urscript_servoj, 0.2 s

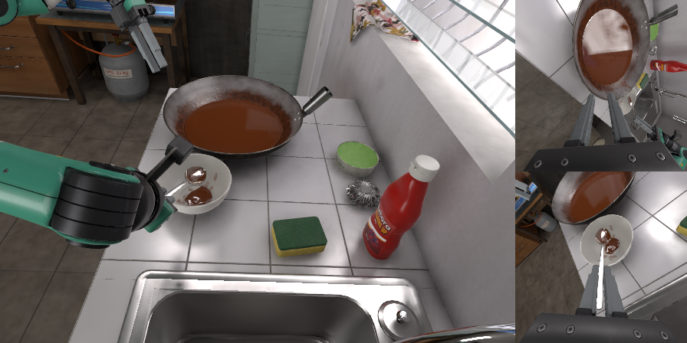R joints 20 10 82 -139 103 -59, 306 -144 112, 2 67 -74, 70 -54 -46, 9. L joints 42 -16 127 -141 103 25, 242 214 173, 44 -43 -79, 66 -43 61, 24. Torso joints 559. Base. Camera 416 -484 513, 9 71 -70, 100 -5 7
servoj([0.3414, 0.1674, 1.4251, -2.4314, 1.7923, -1.0255]) # right
rq_move(227) # right
servoj([0.7245, -0.2862, 2.2097, -2.4595, 1.7987, 0.4323]) # left
rq_move(178) # left
set_torso([0.559])
set_base([0.000, 0.000, 0.0000])

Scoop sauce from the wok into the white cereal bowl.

servoj([0.4250, -0.0349, 1.5898, -2.3333, 1.5731, -1.4534]) # right
rq_move(254) # right
servoj([0.7252, -0.2864, 2.2094, -2.4587, 1.7976, 0.4317]) # left
